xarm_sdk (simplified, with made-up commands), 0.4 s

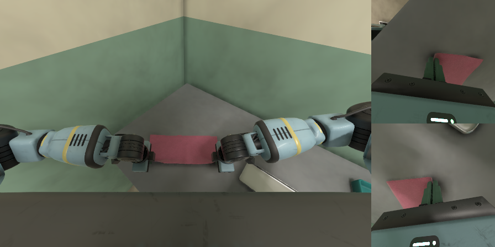R 369 -147 22, 19 1 -98, -98 -1 -19, 2. L 370 166 22, 19 0 -98, 98 0 19, 2. Base. Head 0 52. Camera 155 0 571, 62 0 -78, 0 -100 0
right.set_servo_cartesian([369.0, -147.4, 21.6, -169.2, 0.2, -89.5])
right.set_gripper_position(15)
left.set_servo_cartesian([370.1, 165.8, 22.4, 168.9, 0.2, 90.1])
left.set_gripper_position(16)
base.move(0.0, 0.0, 0.0)
head.move(0.0, 51.7)

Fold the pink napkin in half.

right.set_servo_cartesian([368.9, -147.5, 21.7, -169.2, 0.2, -89.5])
right.set_gripper_position(185)
left.set_servo_cartesian([370.2, 165.7, 22.5, 168.9, 0.2, 90.1])
left.set_gripper_position(186)
head.move(-0.1, 51.7)
